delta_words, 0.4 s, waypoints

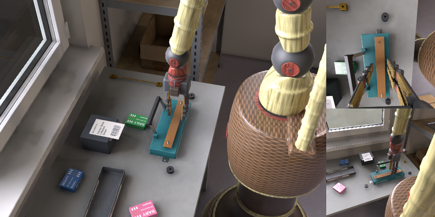R 36 1265 1188, 0 100 0, 97 0 -25, 43. Camera 2098, -1 72 69, 100 1 0

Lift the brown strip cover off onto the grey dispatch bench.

R down 16 tipaway 0
